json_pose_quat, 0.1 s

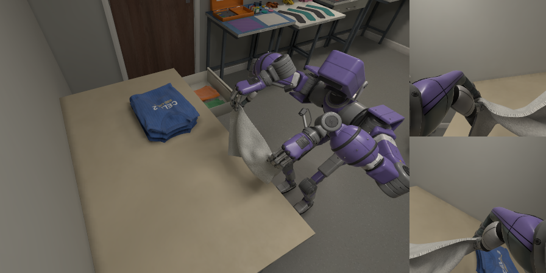R 642 -92 1106, 31 -10 -94, 92 -22 33, 0, tips 11 40 125, 19 50 125, 4 52 126, -13 47 122. L 634 134 1032, 47 -26 -84, -86 -36 -37, 0, tips 17 -40 123, 20 -57 126, 4 -54 124, -13 -50 122. Base. Camera 1105 468 1697, -34 -60 -73, -88 48 2
{"right": {"position": [0.642, -0.092, 1.106], "rotation": [0.140, 0.776, 0.608, 0.092], "gripper": 0.000, "thumb": [0.011, 0.040, 0.125], "index": [0.019, 0.050, 0.125], "middle": [0.004, 0.052, 0.126], "ring": [-0.013, 0.047, 0.122]}, "left": {"position": [0.634, 0.134, 1.032], "rotation": [0.033, -0.775, 0.566, -0.280], "gripper": 0.000, "thumb": [0.017, -0.040, 0.123], "index": [0.020, -0.057, 0.126], "middle": [0.004, -0.054, 0.124], "ring": [-0.013, -0.050, 0.122]}, "base": [0.000, 0.000, 0.000]}

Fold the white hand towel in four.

{"right": {"position": [0.646, -0.095, 1.114], "rotation": [0.154, 0.791, 0.585, 0.094], "gripper": 0.001, "thumb": [0.017, 0.065, 0.114], "index": [0.019, 0.035, 0.119], "middle": [0.005, 0.044, 0.122]}, "left": {"position": [0.634, 0.118, 1.021], "rotation": [0.020, -0.787, 0.527, -0.321], "thumb": [0.018, -0.057, 0.116], "index": [0.020, -0.044, 0.120], "middle": [0.004, -0.050, 0.123]}}
